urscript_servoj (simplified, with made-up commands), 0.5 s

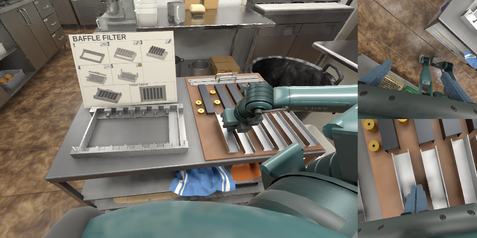R joints 102 96 -123 134 -126 68 71, 334 -395 47, 32 -14 -94, -41 -91 0, 1. L joints 99 70 -77 126 -74 106 -121, 337 277 239, 0 1 -100, 0 -100 -1, 110. Torso joints 412. Base. Head -30 46. Camera 99 -41 491, 60 -35 -72, -50 -87 0
right: servoj([1.7728, 1.6783, -2.1522, 2.3427, -2.2026, 1.1808, 1.2420])
right: rq_move(253)
left: servoj([1.7362, 1.2193, -1.3437, 2.2074, -1.2941, 1.8455, -2.1092])
left: rq_move(0)
set_torso([0.412])
set_base([0.000, 0.000, 0.0000])
set_head([-0.5245, 0.8038])

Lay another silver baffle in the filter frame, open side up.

right: servoj([1.8018, 1.7048, -2.0841, 2.3701, -2.1312, 1.2513, 1.2004])
right: rq_move(254)
